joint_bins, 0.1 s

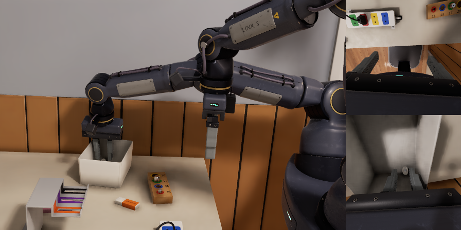R joints -17 82 -59 35 28 74 85, 682 -219 36, 0 -20 -98, 100 -1 0, 26. L joints -36 22 -4 107 -17 63 42, 374 54 216, 0 0 -100, 0 -100 0, 110. Torso joints 529. Camera 387 1010 604, 7 -94 -33, -99 -10 5

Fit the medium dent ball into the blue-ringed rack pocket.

128 129 128 128 128 127 128 61 128 128 128 128 128 128 128 255 128
